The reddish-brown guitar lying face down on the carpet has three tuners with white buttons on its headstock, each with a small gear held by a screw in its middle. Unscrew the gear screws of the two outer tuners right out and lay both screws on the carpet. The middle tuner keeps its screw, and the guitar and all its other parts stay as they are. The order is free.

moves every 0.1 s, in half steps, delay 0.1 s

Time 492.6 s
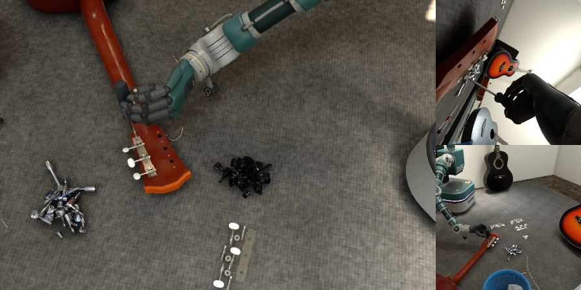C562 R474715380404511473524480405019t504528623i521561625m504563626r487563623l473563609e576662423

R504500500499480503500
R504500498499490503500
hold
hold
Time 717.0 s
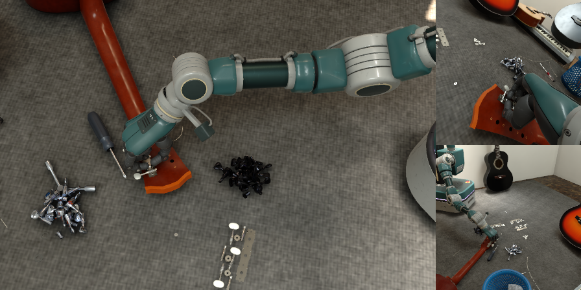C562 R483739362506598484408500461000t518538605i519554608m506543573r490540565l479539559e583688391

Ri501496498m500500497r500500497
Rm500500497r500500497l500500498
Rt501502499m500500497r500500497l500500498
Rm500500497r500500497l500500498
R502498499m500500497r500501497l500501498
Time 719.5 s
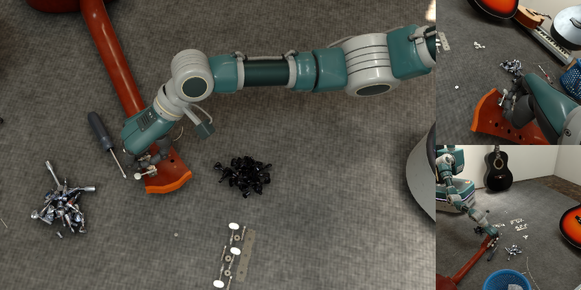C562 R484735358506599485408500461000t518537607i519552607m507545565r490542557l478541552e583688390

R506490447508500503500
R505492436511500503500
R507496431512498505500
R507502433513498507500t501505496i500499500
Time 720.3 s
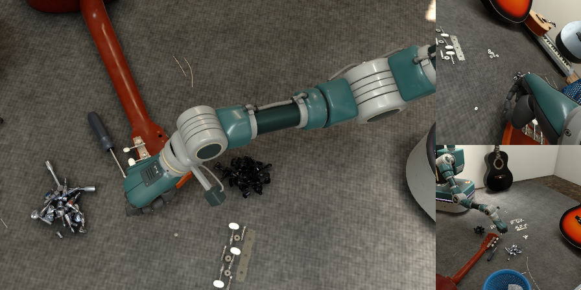C562 R485738337501600498408500460000t518537607i519552607m507545565r490542557l478541552e584689377

R502538487
R502540495
R502534499
R502526499
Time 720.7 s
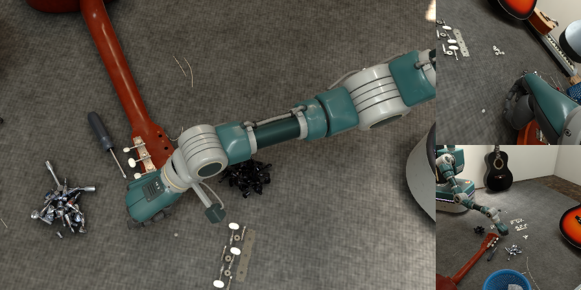C562 R486747335500600499408500460000t518537607i519552607m507545565r490542557l478541552e584689375

R500516500
R500510500
R500504500
hold
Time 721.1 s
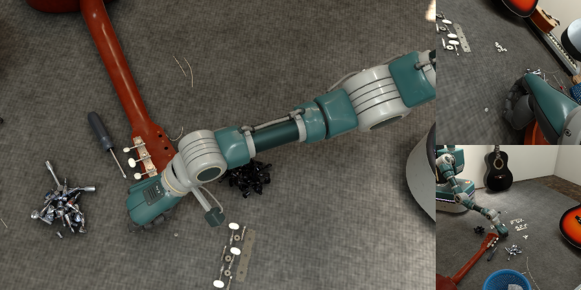C562 R486750335500600499408500460000t518537607i519552607m507545565r490542557l478541552e584689374

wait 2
R501500502
R501502502
R500504500
R500502500
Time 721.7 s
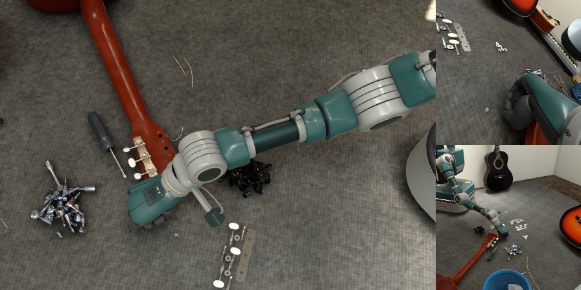C562 R486750335500600499408500460000t518537607i519552607m507545565r490542557l478541552e584689374

R500502500
R500502500
R500502500
R500502500
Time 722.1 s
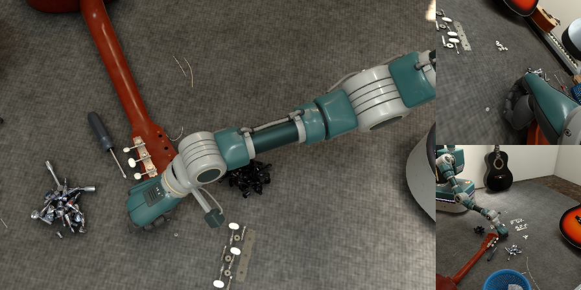C562 R486751335500600499408500460000t518537607i519552607m507545565r490542557l478541552e583689374

R500504500
hold
R500498500
hold
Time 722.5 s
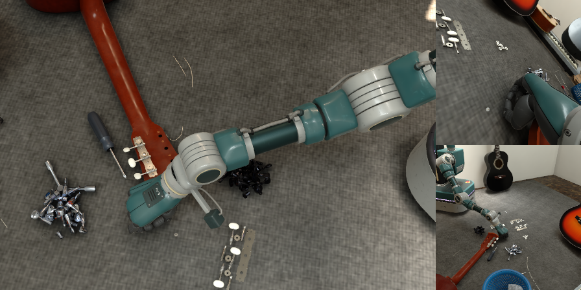C562 R485752335500600499408499460000t518537606i519552607m507545565r490542557l478541552e583689374

hold
hold
hold
hold
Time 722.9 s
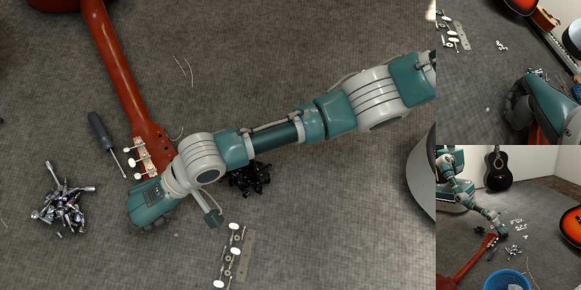C562 R485752335500600499408500460000t518537606i519552607m507545565r490542557l478541552e583689373

R502498499t500504498
Rt500501499i500499500
Rt500499500i500501500
Rt500498500i500502500
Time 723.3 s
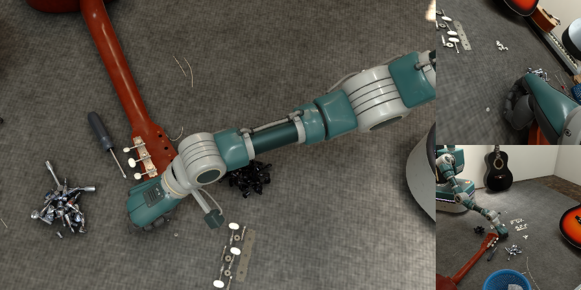C562 R485751335500600499408500460000t517537606i519552607m507545565r490542557l478541552e583689374

Rt500498500i499503500
Rt500496500i499506500m500500502r500499502l500499501
Ri499507501m500498504r500499504
Rt500498500m500498505l501497503
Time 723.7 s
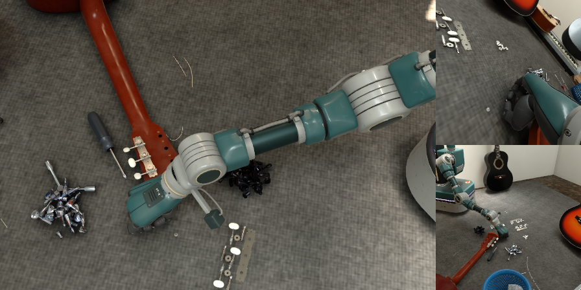C562 R486752335500600499408500460002t517534606i519557607m507544566r490541558l478541553e583689373

Rm500500503l501498503
Rm500501505r500500502l501499505
Ri500501500r500500502
R501494502m500499503r500500502
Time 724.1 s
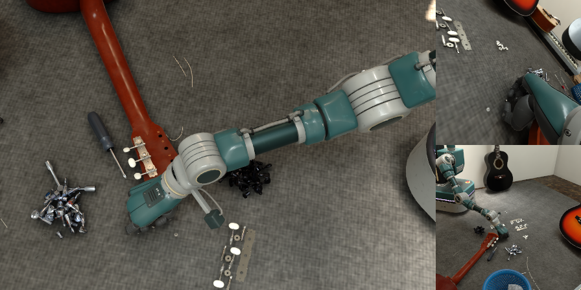C562 R486752335500600499408500460005t517533606i518561608m507544571r490541562l479539557e583689373

R501490502m500500502r500500502
R499482503r500500502l500500501
R497472504
R497456506
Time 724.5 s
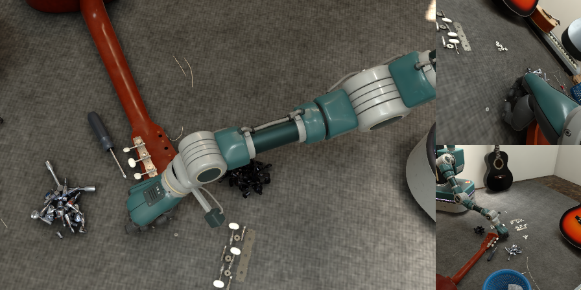C562 R485749335500600499408500460005t517533606i518562608m507543574r490541565l479539559e584689374

R496442509r500499501
R494430514
R491426518
R491430518
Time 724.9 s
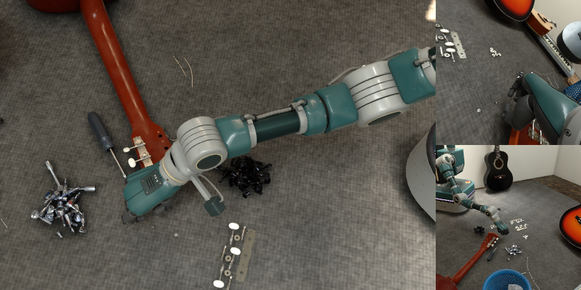C562 R484737338500600499408499460005t517532606i518562608m507544574r490540566l478539559e583689378

R493440513
R494456510
R495472507
R499486503
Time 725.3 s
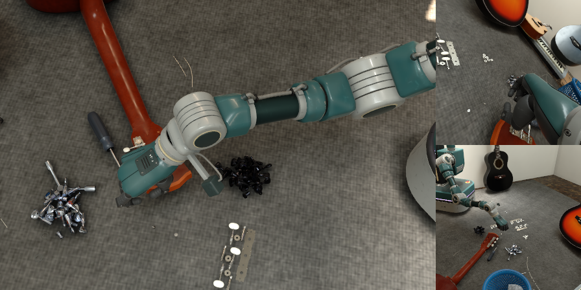C562 R483726340500600499408500460005t517532606i518562608m507544574r490540566l478539559e581687380

hold
hold
R501500502i500499500
R497502511t500505500i500495500
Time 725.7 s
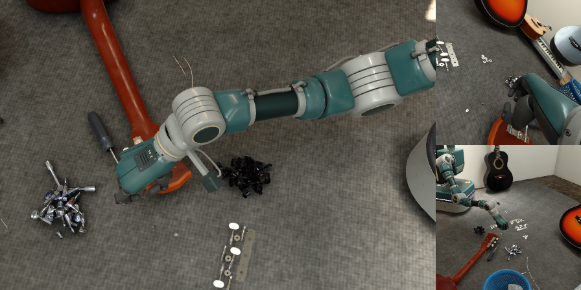C562 R483725341500600499408500460005t517532606i518562608m507544574r490540566l478539559e581687380

R492504524
R486506541i501495500
R482510559i501495500
R475516577502500499500i501495500
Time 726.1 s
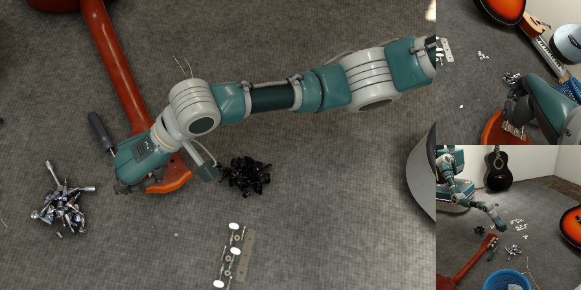C562 R480727349500600499408500460000t517537606i519556608m507544574r490540566l478539559e580686383

R471518587t500501500i500495500
R471518587t500502500
R475520581501500502500t500504500
R481522562t500504500
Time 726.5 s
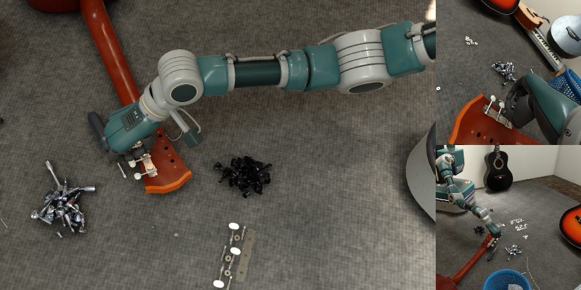C562 R474731366501600500408500460000t517539607i519552609m507544574r490540566l478539559e576681390

R487524543t500500499i500499499
R494524523t501502498i501497498m500500499r500500499l501501499
R497522511m500500497r500500497l501501498
R499516503l501500497
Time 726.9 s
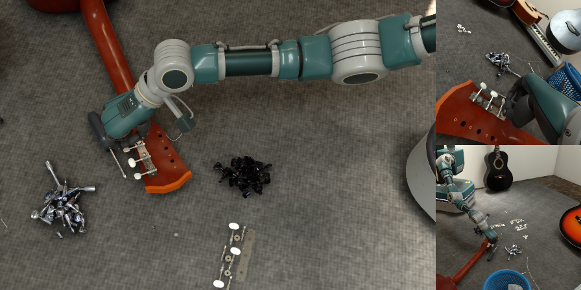C562 R472737372500600500408500460000t518540606i520551608m507544573r490540565l479539558e574679391

R500510500t500502499m500500497r500500497l500500497
Rm500500497r500501498
Rr500501498l500501499
hold
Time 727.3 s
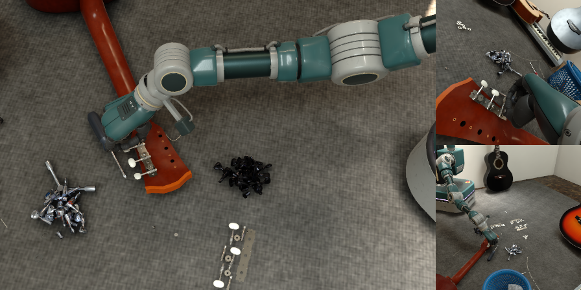C562 R472738372500600500408500460000t518540606i520551608m507544569r490541561l479540555e574679390

hold
R502500499
R502504499
R503506501
R500504500
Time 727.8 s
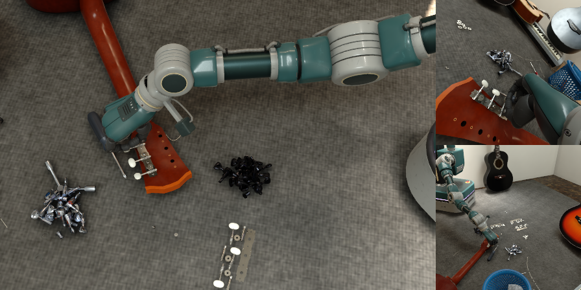C562 R472739372500600500408500460000t518540606i520551608m507544569r490541561l479540555e574679390

R500502500
R501502497
R502502499
Rm500500499
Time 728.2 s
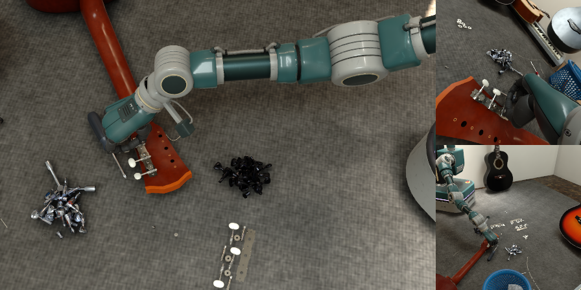C562 R472741372500600500408500460000t518540606i520551608m507544569r490541561l479540555e574679390

R500500500
hold
R502500499
hold
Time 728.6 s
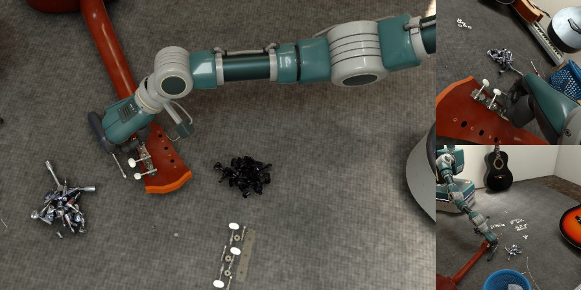C562 R472741372500600500408500460000t517540606i520551608m507544568r490541561l479540555e574679390

hold
hold
hold
Rt500501499
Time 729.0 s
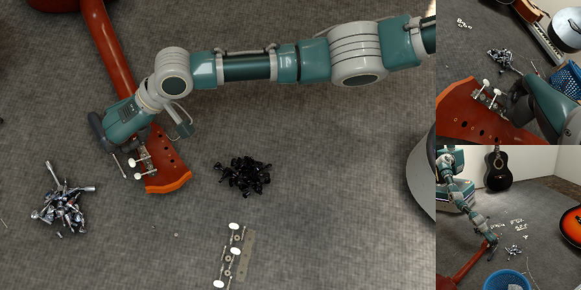C562 R472741372500600500408500460000t517540606i520551608m507544568r490541561l479540555e574679389

hold
Ri500499499
hold
hold
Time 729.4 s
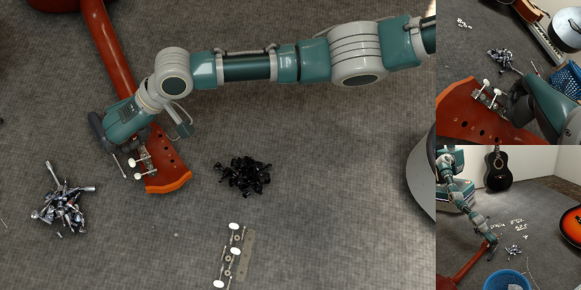C562 R472741372500600500408500460000t517539606i520551607m507544568r490541561l479540555e574679389

hold
R500500500
hold
R502500499
hold
R502502499
hold
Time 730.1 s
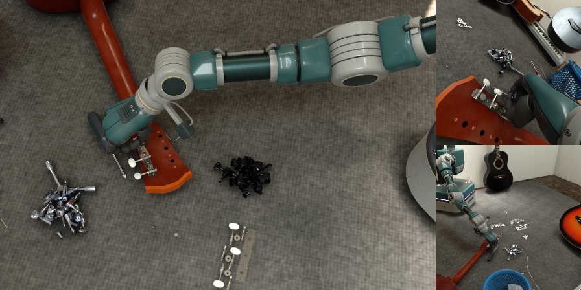C562 R472741372500600500408500460000t517539606i520551607m507544568r490541561l479540555e574679389

hold
hold
hold
hold
